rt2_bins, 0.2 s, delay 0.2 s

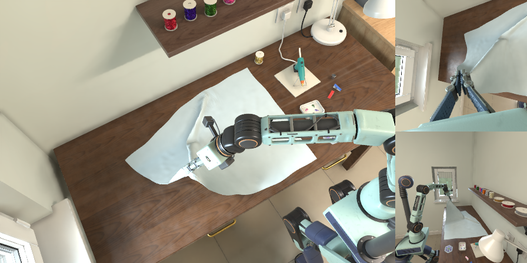R 386 539 327, 29 48 -83, 34 -86 -38, 2. Camera 7 666 1285, 44 -19 -88, -49 -87 -5

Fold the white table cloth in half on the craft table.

0 128 94 128 130 142 108 245
